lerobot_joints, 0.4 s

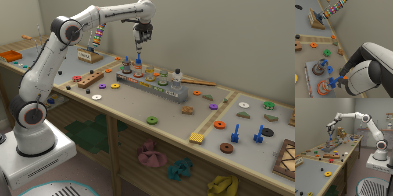R joints 6 30 60 10 82 -86, 754 64 1031, 2 3 -100, 64 77 3, 0, tips 21 53 176, 23 80 177, 9 63 89, -14 60 80, -31 59 72. Torso joints 375. Base. Camera -230 -932 1518, 63 59 -50, 69 -73 1
{"j1.pos": 5.6, "j2.pos": 30.2, "j3.pos": 60.2, "j4.pos": 10.5, "j5.pos": 82.2, "j6.pos": -86.1, "grip.pos": 0, "thumb_x.pos": 21.4, "thumb_y.pos": 52.7, "thumb_z.pos": 176.0, "index_x.pos": 23.2, "index_y.pos": 80.0, "index_z.pos": 177.4, "middle_x.pos": 9.3, "middle_y.pos": 63.2, "middle_z.pos": 89.4, "ring_x.pos": -14.0, "ring_y.pos": 60.0, "ring_z.pos": 79.5, "little_x.pos": -31.2, "little_y.pos": 59.4, "little_z.pos": 72.0, "t1.pos": 375.4, "forward.pos": 0.0, "left.pos": 0.0, "turn_left.pos": 0.0}

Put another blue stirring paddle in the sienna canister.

{"j1.pos": 5.4, "j2.pos": 29.7, "j3.pos": 67.7, "j4.pos": 14.8, "j5.pos": 74.9, "j6.pos": -87.7, "grip.pos": 0, "thumb_x.pos": 22.7, "thumb_y.pos": 63.1, "thumb_z.pos": 172.7, "index_x.pos": 24.7, "index_y.pos": 70.2, "index_z.pos": 174.0, "middle_x.pos": 9.3, "middle_y.pos": 63.1, "middle_z.pos": 89.2, "ring_x.pos": -14.4, "ring_y.pos": 59.6, "ring_z.pos": 79.5, "little_x.pos": -30.6, "little_y.pos": 59.4, "little_z.pos": 71.9, "t1.pos": 375.4, "forward.pos": -0.1, "left.pos": 0.0, "turn_left.pos": 0.0}
